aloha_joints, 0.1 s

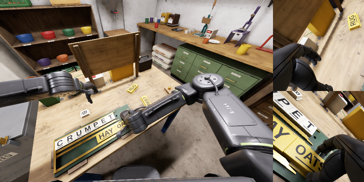R joints 86 18 -111 127 34 -74 93, 366 51 36, 0 0 -100, 87 50 0, 38, tips 13 13 104, 20 63 105, 4 63 106, -9 36 47, -18 35 43. L joints 113 67 -114 133 59 -68 73, 461 224 161, 0 0 -100, -100 0 0, 57, tips 13 -5 105, 20 -74 105, 5 -74 105, -9 -34 55, -18 -33 50. Torso joints 690. Base. Camera 134 -1 540, 69 -2 -72, -3 -100 0
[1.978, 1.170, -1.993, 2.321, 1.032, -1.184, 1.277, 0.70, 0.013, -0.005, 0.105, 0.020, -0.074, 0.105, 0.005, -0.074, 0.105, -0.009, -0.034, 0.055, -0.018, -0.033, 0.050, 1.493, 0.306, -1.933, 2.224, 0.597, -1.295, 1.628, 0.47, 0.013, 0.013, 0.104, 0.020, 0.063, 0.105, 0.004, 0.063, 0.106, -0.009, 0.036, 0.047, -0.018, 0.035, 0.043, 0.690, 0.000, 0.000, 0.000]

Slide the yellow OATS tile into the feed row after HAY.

[1.978, 1.170, -1.993, 2.321, 1.032, -1.183, 1.278, 0.70, 0.013, -0.005, 0.105, 0.020, -0.074, 0.105, 0.005, -0.074, 0.105, -0.009, -0.033, 0.056, -0.018, -0.033, 0.050, 1.534, 0.188, -1.968, 2.195, 0.623, -1.309, 1.727, 0.29, 0.013, 0.029, 0.101, 0.019, 0.056, 0.104, 0.004, 0.056, 0.104, -0.009, 0.036, 0.046, -0.018, 0.035, 0.043, 0.690, 0.000, 0.000, 0.000]
